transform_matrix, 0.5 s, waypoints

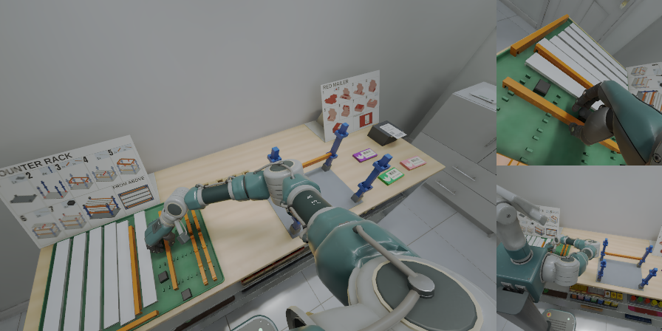R 475 115 901, 0 0 -100, 1 100 0, 19, tips 15 30 124, 23 64 126, 6 64 125, -10 40 66, -21 39 59. Base. Head -26 48. Camera 125 -37 1602, 60 -30 -75, -44 -90 0
matrix: -1.000 0.014 -0.004 0.475 0.014 1.000 0.003 0.115 0.004 0.003 -1.000 0.901; gripper: 0.019; thumb: 0.015 0.030 0.124; index: 0.023 0.064 0.126; middle: 0.006 0.064 0.125; ring: -0.010 0.040 0.066; little: -0.021 0.039 0.059
base: 0.000 0.000 0.000
head: -0.460 0.839

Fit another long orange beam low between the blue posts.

matrix: -1.000 0.006 0.002 0.476 0.006 1.000 -0.001 0.116 -0.002 -0.001 -1.000 0.875; thumb: 0.015 0.030 0.125
